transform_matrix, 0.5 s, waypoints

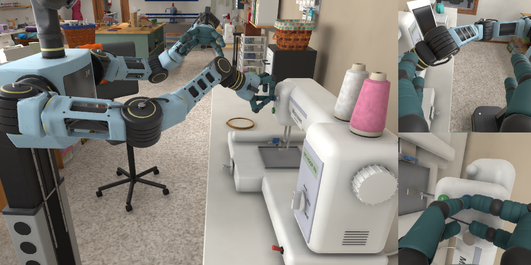R 692 113 279, 80 37 -47, 43 19 88, 0, tips 1 -1 133, 19 13 106, -19 13 106, -19 -13 106. L 466 166 430, -6 -96 -28, -99 4 10, 112, tips 19 66 131, 19 -66 131, -19 -66 131, -19 66 131. Camera 512 -864 587, -5 91 -41, 100 5 0
right matrix: -0.416 0.429 0.802 0.692 0.909 0.189 0.371 0.113 0.008 0.883 -0.469 0.279; gripper: 0.000; thumb: 0.001 -0.001 0.133; index: 0.019 0.013 0.106; middle: -0.019 0.013 0.106; ring: -0.019 -0.013 0.106
left matrix: 0.087 -0.994 -0.065 0.466 -0.287 0.037 -0.957 0.166 0.954 0.101 -0.282 0.430; gripper: 0.112; thumb: 0.019 0.066 0.131; index: 0.019 -0.066 0.131; middle: -0.019 -0.066 0.131; ring: -0.019 0.066 0.131

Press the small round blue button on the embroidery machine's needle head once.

right matrix: -0.416 0.514 0.751 0.618 0.910 0.232 0.345 0.094 0.003 0.826 -0.564 0.278; thumb: 0.001 0.001 0.132; middle: -0.019 0.012 0.106; ring: -0.019 -0.012 0.106
left matrix: 0.087 -0.994 -0.064 0.467 -0.288 0.037 -0.957 0.166 0.954 0.102 -0.283 0.429
